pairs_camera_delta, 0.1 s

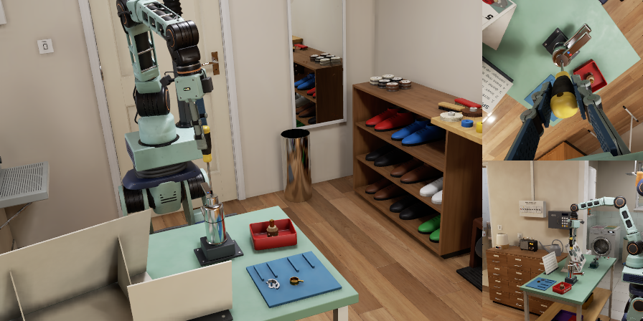R -103 -59 1447, 16 92 35, 20 -37 91, 31. Base. Camera 838, -8 -92 -37

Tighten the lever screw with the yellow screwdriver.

position x=+2 y=+4 z=+4 rotation rx=+3.0 ry=+25.7 rz=+10.7 grip=-8 | base forward=+0 left=+0 turn_left=+0.0
